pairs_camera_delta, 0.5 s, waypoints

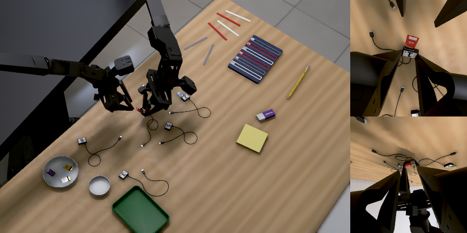R -132 -39 1442, 61 43 67, -24 -71 67, 31. L -86 -18 1484, -38 70 60, -24 -70 67, 24. Camera 1279, 7 -54 -84

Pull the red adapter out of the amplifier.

R: position x=+20 y=+13 z=+19 rotation rx=-0.6 ry=+1.0 rz=+0.0 grip=-1 | L: position x=+0 y=+0 z=+0 rotation rx=+0.0 ry=+0.1 rz=+0.0 grip=-10
